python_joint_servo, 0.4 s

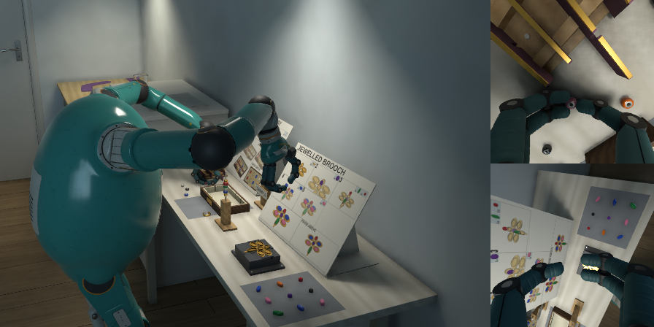R joints 83 95 -60 125 -90 83 34, 420 -337 269, 33 -7 -94, -90 -32 -29, 22, tips 0 -20 130, 12 19 131, -12 19 130. L joints 67 75 -82 95 -93 63 -13, 439 382 -2, 0 0 -100, 68 -73 0, 7, tips 0 13 128, 12 -11 130, -12 -10 130. Torso joints 483. Base. Camera -249 -1582 846, 38 86 -34, 92 -39 2
right.servo_j([1.454, 1.656, -1.055, 2.176, -1.571, 1.445, 0.592])
right.gripper.move(0.022)
right.move_thumb(0.000, -0.020, 0.130)
right.move_index(0.012, 0.019, 0.131)
right.move_middle(-0.012, 0.019, 0.130)
left.servo_j([1.167, 1.316, -1.432, 1.650, -1.628, 1.096, -0.218])
left.gripper.move(0.007)
left.move_thumb(0.000, 0.013, 0.128)
left.move_index(0.012, -0.011, 0.130)
left.move_middle(-0.012, -0.010, 0.130)
torso.move(0.483)
base.move(0.000, 0.000, 0.000)

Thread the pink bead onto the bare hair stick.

right.servo_j([1.455, 1.659, -1.053, 2.178, -1.569, 1.445, 0.592])
right.move_index(0.012, 0.019, 0.130)
left.servo_j([1.188, 1.332, -1.442, 1.670, -1.616, 1.105, -0.214])
left.gripper.move(0.006)
left.move_thumb(0.000, 0.012, 0.129)
left.move_index(0.012, -0.010, 0.130)
left.move_middle(-0.012, -0.011, 0.130)
